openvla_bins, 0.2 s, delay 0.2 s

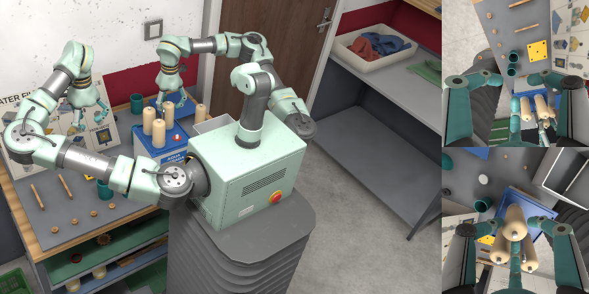R -192 -156 1584, -11 72 68, 48 64 -60, 48, tips 0 -32 146, 28 16 146, -28 16 146. L -416 -75 1340, -10 72 68, -76 -50 41, 43, tips 0 30 132, 26 -15 132, -26 -15 132. Base. Camera 2065, 11 -72 -68

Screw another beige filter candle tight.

128 128 128 128 128 128 47 128 134 126 121 124 125 135 124 125 128 128 128 128 128 128 78 128 128 128 128 128 128 128 128 128 128 128 128
